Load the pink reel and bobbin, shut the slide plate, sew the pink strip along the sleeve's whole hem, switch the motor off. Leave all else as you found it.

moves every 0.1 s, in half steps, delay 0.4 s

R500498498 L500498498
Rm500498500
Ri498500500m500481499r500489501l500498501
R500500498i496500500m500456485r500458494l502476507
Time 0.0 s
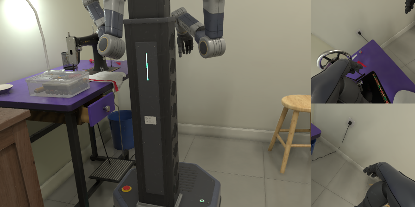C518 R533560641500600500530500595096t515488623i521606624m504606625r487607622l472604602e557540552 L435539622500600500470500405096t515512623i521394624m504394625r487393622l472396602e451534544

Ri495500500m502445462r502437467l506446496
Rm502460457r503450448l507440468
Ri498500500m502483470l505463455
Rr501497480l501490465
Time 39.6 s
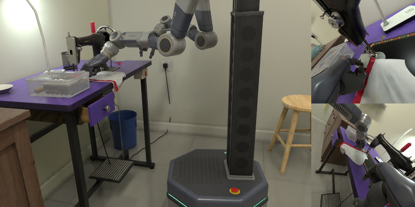C518 R482560641476595481425470441031t515515624i515579625m506544574r490540566l479539560e562540617 L418577575483598499591517537000t533422595i528389621m505460564r490463559l478463554e514534536

L502478498i500502500
L501484496i499499499
L501492496i498498499
hold
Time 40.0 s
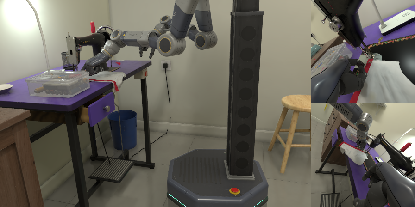C518 R482560641476595481425470441031t515515624i515579625m506544574r490540566l479539560e562540617 L419575576484599501592515537000t533422595i530392623m505460564r490463559l478463554e514534536

hold
hold
Rt516508501i500511500m500500505r500500501 Li500499500
Rt541527494i503530495m498510532r499500516l500499506
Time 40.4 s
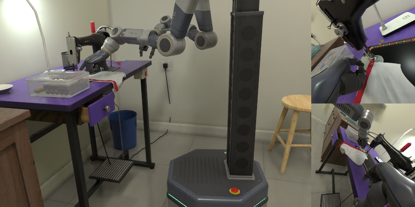C518 R482560641476595481425470441031t515515624i515579625m506544574r490540566l479539560e562540617 L419573576484599501592515537000t533422595i529391622m505460564r490463559l478463554e514534536

Rt551549478i506552481m497553551r496526548l496506528
Rt536563461i510549475m498597528r493577546l487539543
Rt497565455i508528482m500596493r493597515l478575522
Rt485543469i505510491r496572487l484573496
Rt490517487i502505494m501511492r499532482l495540486
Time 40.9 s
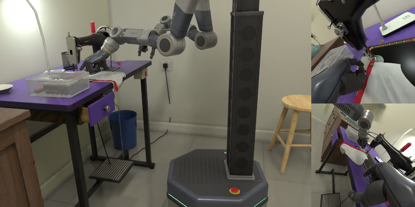C518 R482560641476595481425470441029t556540619i518611620m504556610r489541589l481540570e562540617 L419573576484599501592515537000t533422595i529390622m505460564r490463559l478463554e514534536

Rt496501501i502500500m501491507r500510492l499508495
Rt497491511i503493507m500450521r501480513l500492506
Rt489485516i502478517m501406497r505422513l507459514
Rt480481515i501474518m501409456r507399474l517427492
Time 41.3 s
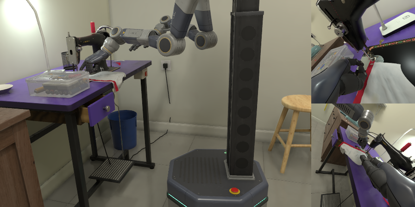C518 R482560641476595481425470441027t559603574i526640600m504650606r482639604l458617591e562540617 L419573576484599501592515537000t533422595i529390622m505460564r490463559l478463554e514534536

Rt479485509m500446442r506429440l518434460
Rt486492503i500490505m500486463l518468452
Rt494497499i500495502m500499488l506495472
Rt499497501m500500493l500500492
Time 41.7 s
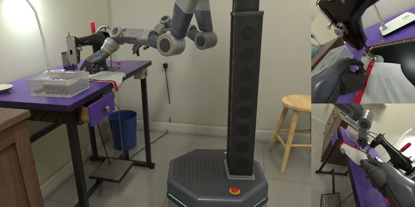C518 R482560641476595481425470441000t547588591i529621615m505553606r488562612l460569603e562540617 L419573576484599501592515537000t533422595i529390622m505460564r490463559l478463554e514534536

R503500497m500501495r500500498l500500498 L502498498
R502510488t500498501l500500498 L502496498
R501524474 L505496497500502502500
R504544454 L505494495500510502500
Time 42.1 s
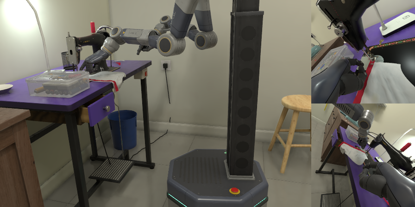C518 R482560641476595481425470441000t533580593i529610621m505540567r490538560l479537557e562540617 L419573576484599501592515537000t533422595i529390622m505460564r490463559l478463554e514534536

R505562440l500501499 L506492493499516504500
R504574433 L508492491501522506500
R504578433 L508492490501528506500
R503580439 L508492490501534506500
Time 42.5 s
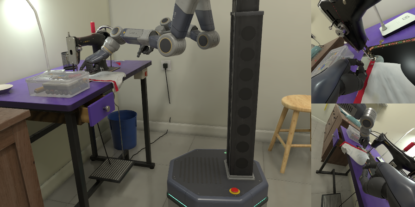C518 R482566636476595481425470441000t533578595i529610621m505540564r490538559l478537555e567539614 L420572576483599501593515534000t533422595i529390622m505460564r490463559l478463554e515535535

R499582445500502500500 L508492490500536508500
R497578454503506497500 L509494488498536508500
R498574463503510495500 L509496488498536508500
R497568475502514492500 L509498488500538508500
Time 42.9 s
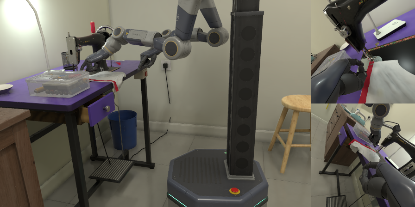C518 R482583622477595481425470441000t533578595i529610621m505540564r490538558l478538554e578536611 L421570574479598505597520513000t533422595i529390622m505460564r490463559l478463554e521538529

R495564485502516492500 L507498485500538508500
R491558492504516493500 L507498485498536508500
R492554500504516491500 L509500486498536508500
R492550509504516491500 L511502486500538508500
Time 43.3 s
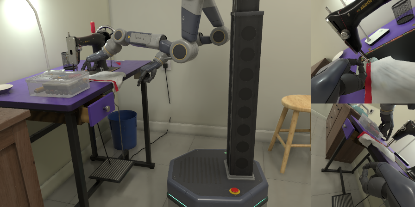C518 R482600613480597484420475446000t533578595i529610621m505540564r490538558l478538554e579535612 L422570572476596511596525486000t533422595i529390622m505460564r490463559l478463554e527540524

R491546514504516493500 L511500486500538508500
R488542520504516493500 L512500484498538508500
R486538528504518491500 L514504483498536508500
R483540539505520487500 L521506478501530506500
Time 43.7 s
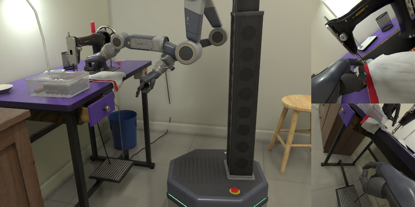C518 R480613613485598489412482456000t533578595i529610621m505540564r490538558l478538554e576537613 L424570569474595518586531460000t533422595i529390622m505460564r490463559l478463554e531540520

R479544551505524485500 L528508473501522504500
R473542558506530483500 L540508468500512502500
R471536559506532481500 L549508461
R471526551506530483500 L558510459
